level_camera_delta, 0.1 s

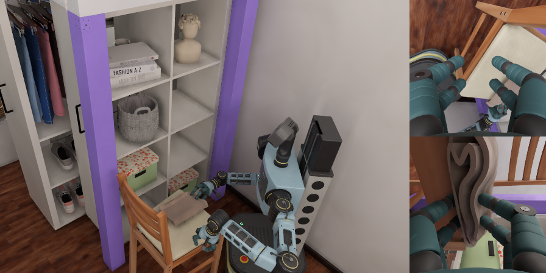R 74 1488 1373, -72 5 -69, -4 -100 -3, 20, tips 18 -29 131, 19 8 127, -19 9 130, -19 -28 132. L 113 1332 960, -18 96 19, -91 -24 34, 35, tips 18 26 131, 19 -25 131, -19 -25 131, -19 25 131. Camera 1955, 5 61 79, 100 -9 0

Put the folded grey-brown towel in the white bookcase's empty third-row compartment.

R499500500500500500485t500514496i500492497m500483492r500522493 L500500500500500500501t500500500i500500500m500500500r500500500
